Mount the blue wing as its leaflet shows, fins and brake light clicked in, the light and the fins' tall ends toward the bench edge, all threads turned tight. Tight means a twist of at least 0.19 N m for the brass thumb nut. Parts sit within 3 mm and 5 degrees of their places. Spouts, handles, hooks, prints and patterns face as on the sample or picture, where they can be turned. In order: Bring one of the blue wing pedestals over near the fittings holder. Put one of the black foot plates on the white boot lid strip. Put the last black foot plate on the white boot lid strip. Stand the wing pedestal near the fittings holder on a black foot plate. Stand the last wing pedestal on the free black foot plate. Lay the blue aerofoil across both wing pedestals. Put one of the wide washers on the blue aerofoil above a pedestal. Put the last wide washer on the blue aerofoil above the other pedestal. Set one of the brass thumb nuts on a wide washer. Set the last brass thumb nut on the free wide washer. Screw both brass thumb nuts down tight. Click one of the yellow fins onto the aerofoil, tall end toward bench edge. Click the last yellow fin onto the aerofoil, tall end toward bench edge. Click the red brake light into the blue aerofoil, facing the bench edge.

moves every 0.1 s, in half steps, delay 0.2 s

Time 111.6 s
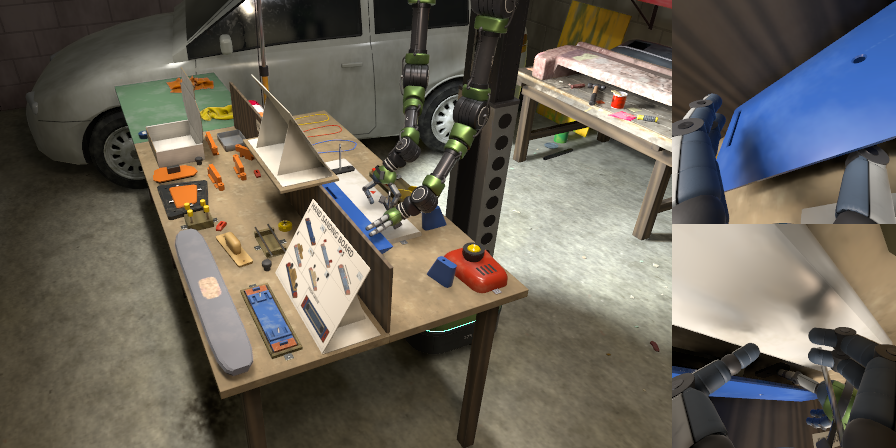C533 R535784717484590459593500464048t500467630i512532631m488532631e574690807 L520779663416526453478563574126t500574646i512426646m488426647e613693721

L526504461500500490500
L524504461500500490500
L523504459500500490500
L523504459500498490500t500502499
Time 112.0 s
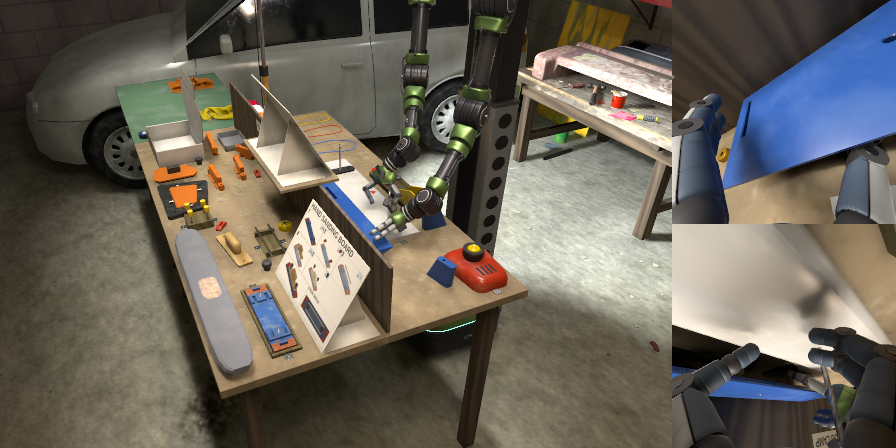C533 R535784717484590459593500464048t500467630i512532631m488532631e574690807 L523779657416530454480562576126t500576645i512426646m488426647e612693719

L526504461500498490500
L526504461
L526504461497500494500t500502499
L526504461t500501499
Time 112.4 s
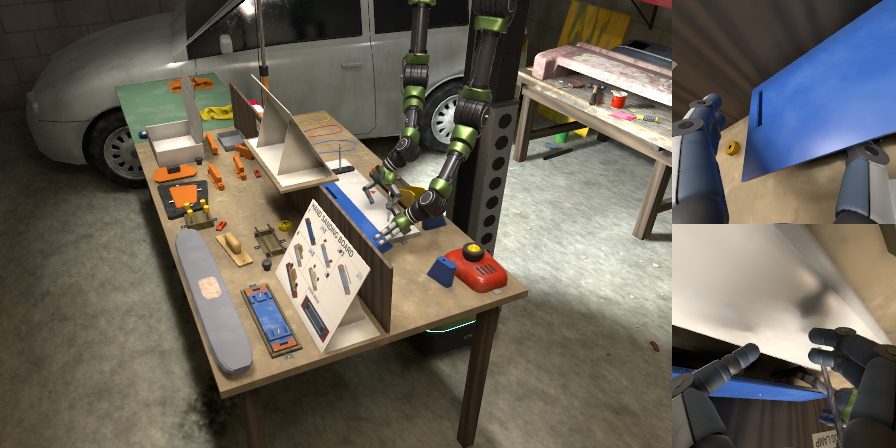C533 R535784717484590459593500464048t500467630i512532631m488532631e574690807 L526779651418534454482561577126t500576645i512426646m488426647e612692716

L528504463
L528502463
L528502463
L530504464t500502500
